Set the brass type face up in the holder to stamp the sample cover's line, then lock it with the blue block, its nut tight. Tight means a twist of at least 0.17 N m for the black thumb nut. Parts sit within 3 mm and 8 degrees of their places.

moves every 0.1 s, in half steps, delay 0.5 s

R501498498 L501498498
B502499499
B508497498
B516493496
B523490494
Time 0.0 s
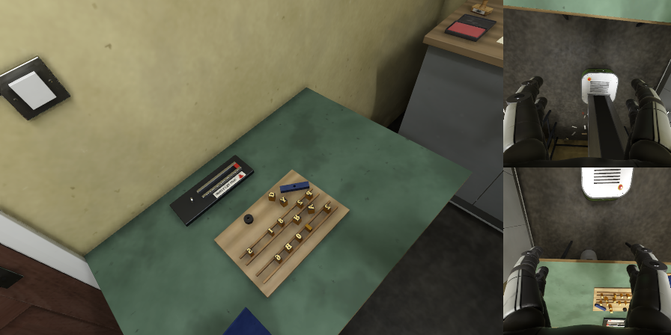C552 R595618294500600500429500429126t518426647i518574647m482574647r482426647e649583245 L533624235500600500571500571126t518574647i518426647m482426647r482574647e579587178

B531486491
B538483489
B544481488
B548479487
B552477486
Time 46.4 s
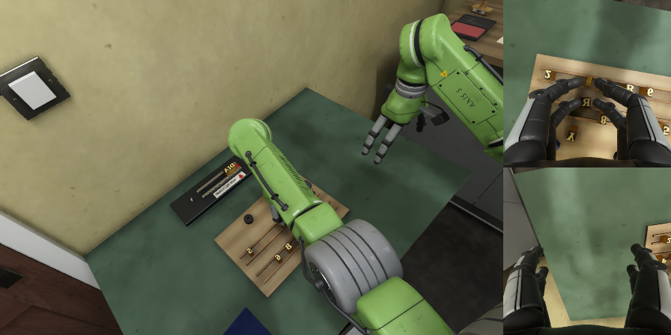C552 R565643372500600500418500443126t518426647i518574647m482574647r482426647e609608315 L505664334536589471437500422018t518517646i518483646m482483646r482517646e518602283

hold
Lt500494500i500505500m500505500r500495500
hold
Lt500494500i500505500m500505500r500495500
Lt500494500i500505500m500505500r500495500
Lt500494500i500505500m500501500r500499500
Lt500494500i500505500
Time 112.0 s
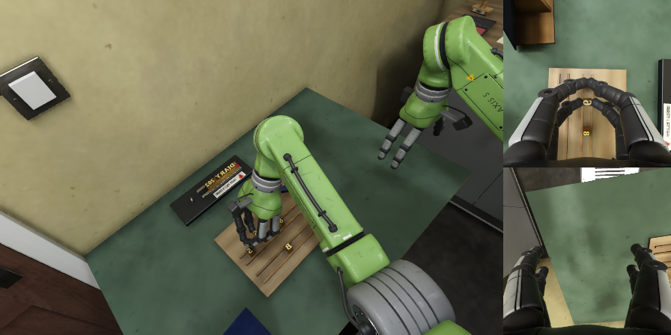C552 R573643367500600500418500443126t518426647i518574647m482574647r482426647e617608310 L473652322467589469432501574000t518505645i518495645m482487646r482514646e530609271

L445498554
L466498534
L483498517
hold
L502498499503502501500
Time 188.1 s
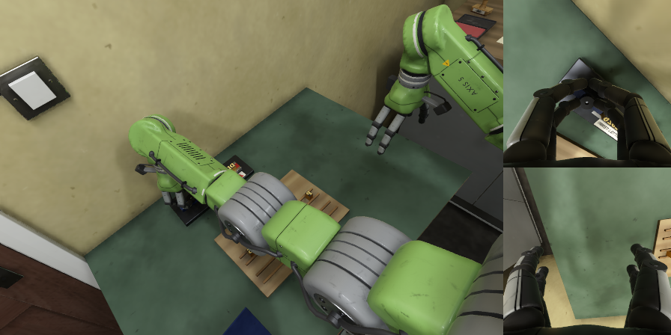C552 R569643379500600500418500443126t518426647i518574647m482574647r482426647e613608321 L427665358492600502525500597000t519509643i518493643m482483646r482518646e488597303

hold
hold
L502496499
Lt500503501i500496501m500508497r500493497
L502494499t500509502i500490503m500500499r500500499
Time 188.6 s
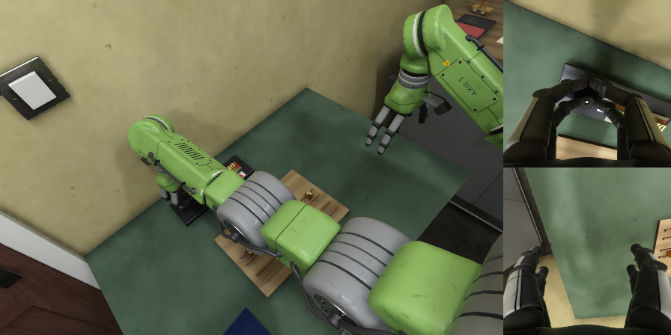C552 R569643379500600500418500443126t518426647i518574647m482574647r482426647e613608321 L427665359493600504549499587002t519510643i518492643m482483646r482518646e488597303

L504494499501496502500t500513503i500485504m500495501r500505501
L501494496501484502500m500495500r500505501
L502496493500464500500m500496500
L500498489499432498500m500498500
L501498485499406498500
L502498482500390500500
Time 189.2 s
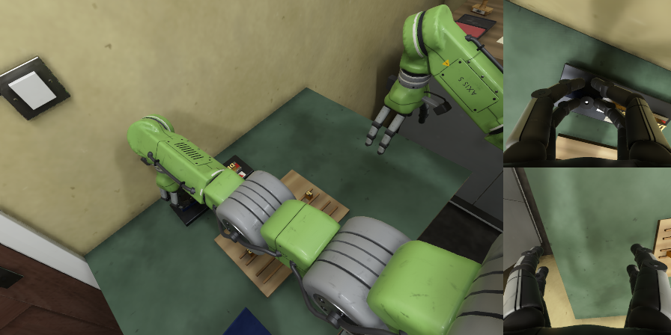C552 R569643379500600500418500443126t518426647i518574647m482574647r482426647e613608322 L427665359494600504549499587012t519515645i518487645m482481646r482519646e488597303

L506498481500382500500
L510500481500380500500
L512498485498380501500
L517498487499380498500
L516496492499380498500
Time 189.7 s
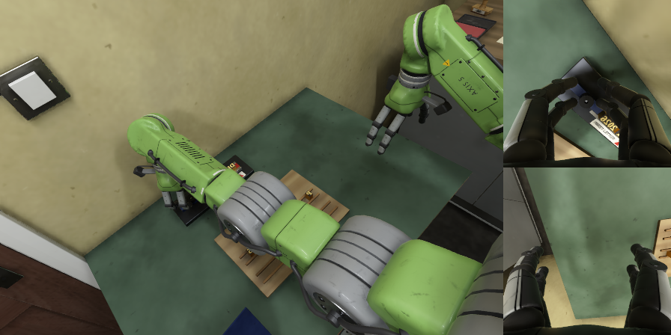C552 R569643379500600500418500443126t518426647i518574647m482574647r482426647e613608321 L427664357492600500495499600029t519523647i518478647m482477647r482523647e488597303

L519498493499380498500
L520498497500380500500
L519498499500380500500
L518498504499380498500
L515498507499384498500
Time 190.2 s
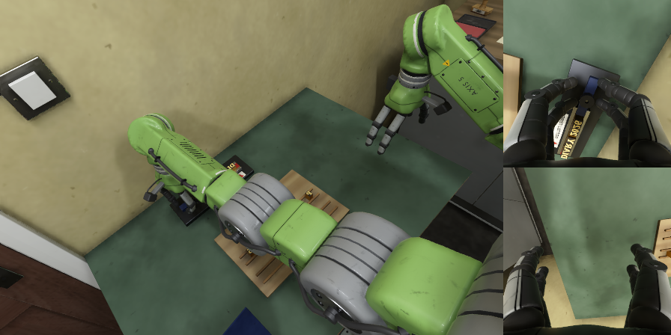C552 R569643379500600500418500443126t518426647i518574647m482574647r482426647e613608321 L429664353496600494414499551029t519523647i518478647m482477647r482523647e488599304

L512498509500392500500
L509500507500418500500
L508502504500446500500
L504498501500474500500
hold
